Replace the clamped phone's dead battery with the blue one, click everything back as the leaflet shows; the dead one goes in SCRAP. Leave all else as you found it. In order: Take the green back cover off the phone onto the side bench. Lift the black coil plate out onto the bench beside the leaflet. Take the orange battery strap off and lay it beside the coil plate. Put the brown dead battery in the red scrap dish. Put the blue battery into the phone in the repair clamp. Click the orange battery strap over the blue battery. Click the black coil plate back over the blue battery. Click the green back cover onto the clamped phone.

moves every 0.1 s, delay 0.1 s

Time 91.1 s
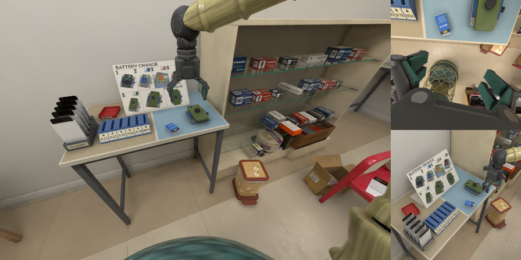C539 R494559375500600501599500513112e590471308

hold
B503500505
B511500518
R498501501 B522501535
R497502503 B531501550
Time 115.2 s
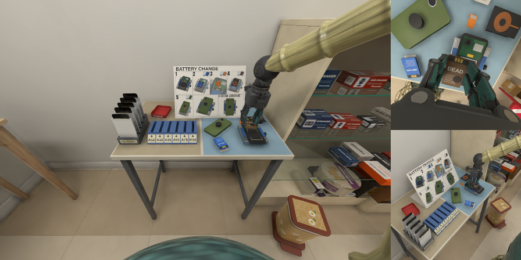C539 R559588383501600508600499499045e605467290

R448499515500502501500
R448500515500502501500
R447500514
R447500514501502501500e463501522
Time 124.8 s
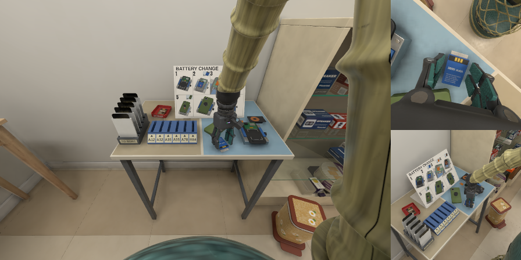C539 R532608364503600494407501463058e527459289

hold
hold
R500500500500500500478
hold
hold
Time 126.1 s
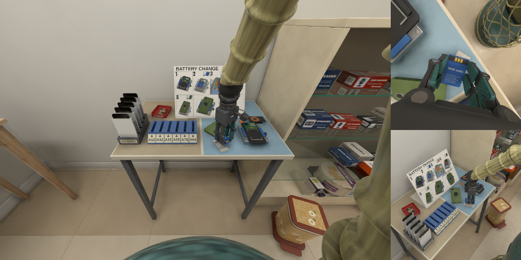C539 R536599365505600496428501430045e539455284

R528496510499455500500e555499507
R531499512499455500500e559502509
R532500512500456500500e559504508
R532500511501456499500e559507506
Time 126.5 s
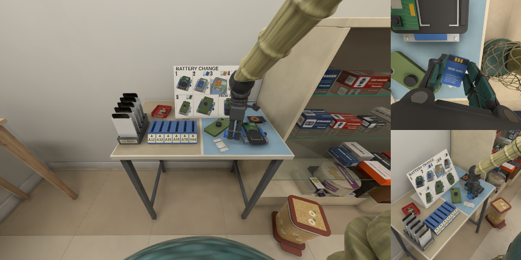C539 R548598370506600499488500401045e565456288

R531500511501455499500e560510504
R531500511500455499500e562514502
R531500511500455499500e563517501
R528501510500455500500e563520500
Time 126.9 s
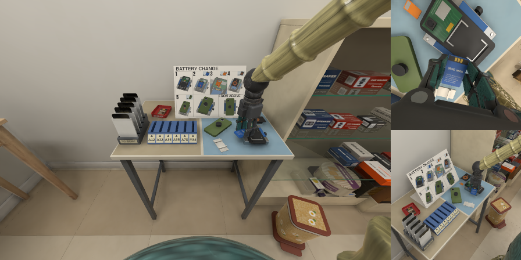C539 R562598375506600504553500415045e592462289

R525501509500456500500e561523499
R521502508500456499500e558527498
R517503506500455499500e555529499
R511504504500459500500e547528500
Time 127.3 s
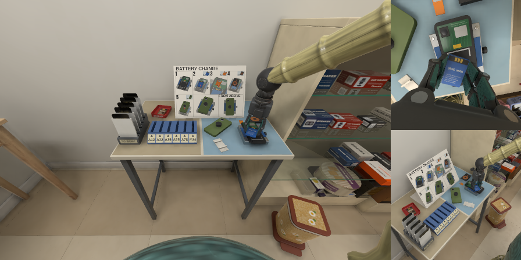C539 R571599379503600507594500467045e618473288

R507505502500467500500e536524501
R503504501501478500500
R500502500501490500500
hold
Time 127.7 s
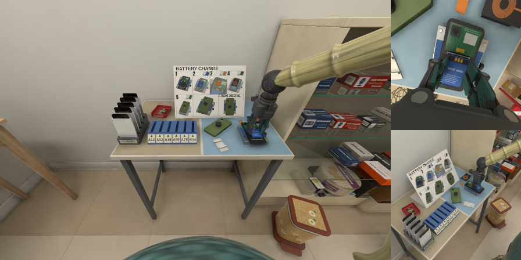C539 R574601380500600508600500501045e629480288

hold
hold
R500501499
R500502499
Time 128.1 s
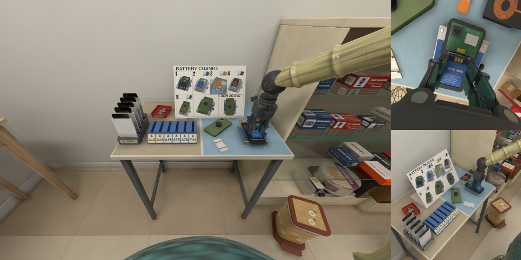C539 R573601379500600508600500501045e629480288

R499503500
R499504500
R500504500
R500503500
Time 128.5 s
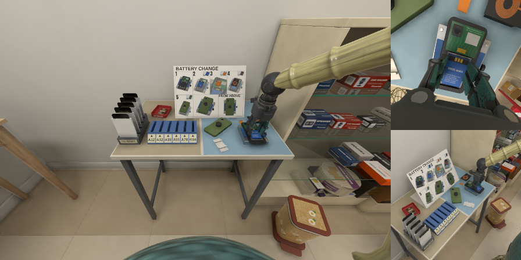C539 R574602379500600508600500501045e628480289

R500502500
hold
hold
R499502500500500499510
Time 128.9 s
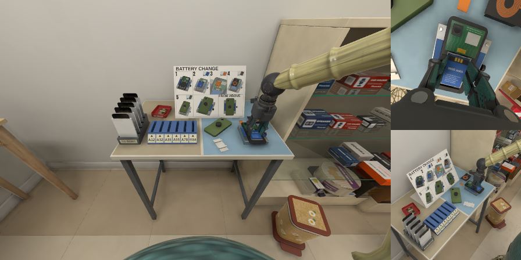C539 R574603380500600508600500501045e628481290

R499502500500500499506
hold
R500499499
R500497499
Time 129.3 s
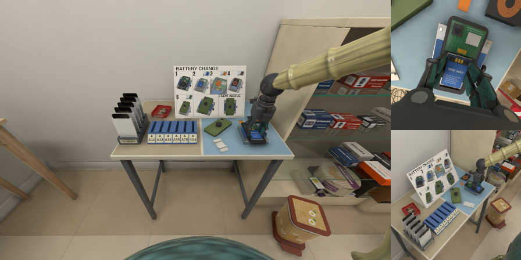C539 R573603379501600507600499501051e628480290

R500493500
R501489506
R502487516e503504504
R503491530
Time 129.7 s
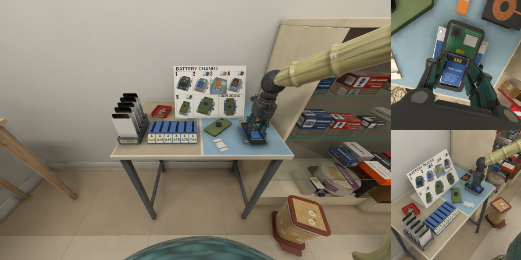C539 R574599383501600508600499501051e628481290

R504497544
R498500551e487512536
R487500551e482512540
R482506544
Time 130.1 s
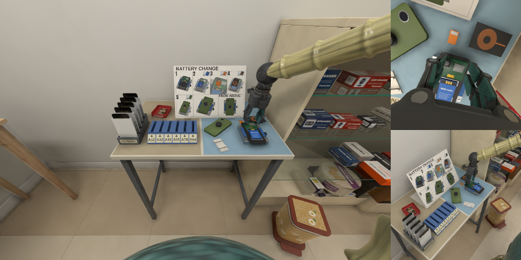C539 R573598402501600507600499500051e623485304

R482515534
R488519521
R494518510
R498513503
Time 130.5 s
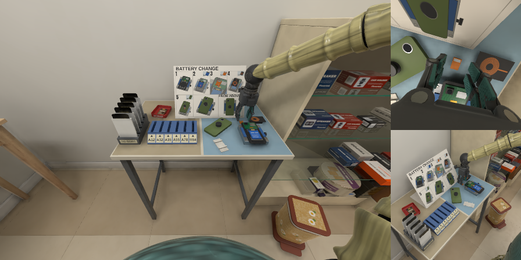C539 R568605413501600507600499501051e616489316

R499506500500500500500
hold
hold
hold
R501504500500501500485
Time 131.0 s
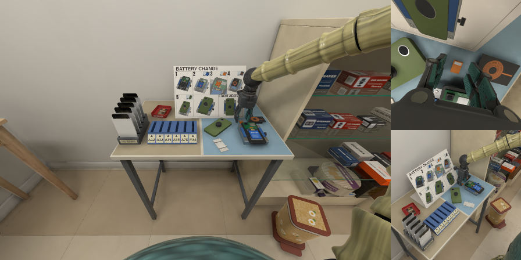C539 R567607413501600507600499501051e615490317

R502509499500502500500
R501509499500502500500
R500506499
hold
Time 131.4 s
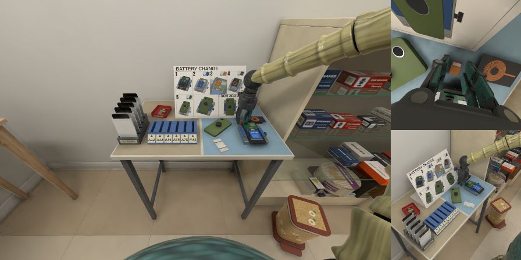C539 R568610413501600507600499498036e615490318

R499501500
hold
hold
R500500500500500500476
hold
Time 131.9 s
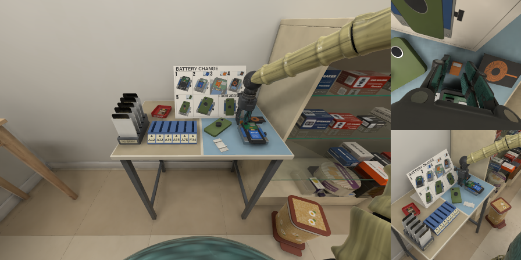C539 R568610413501600506600499498035e615490318

hold
hold
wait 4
R499496500e504501498
R499489500
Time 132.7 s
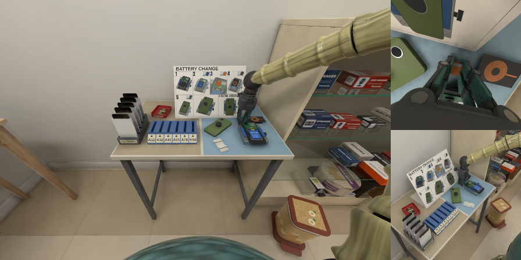C539 R568610413501600506600499498021e615490318

R502479498
R505472496498500500500
R511473491497499500500
R517480485496499500500
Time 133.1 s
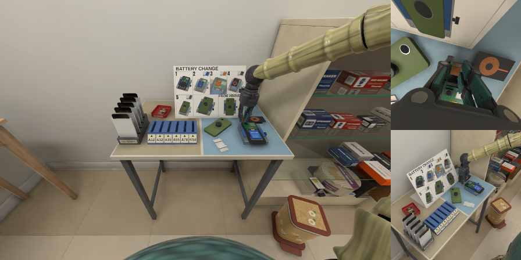C539 R570601412501600505600500499021e618488312

R514490474496499500500e519497479
R506497463496499500500e517496477
R500500457496500500500e512493477
R497501459496500500500e509493479
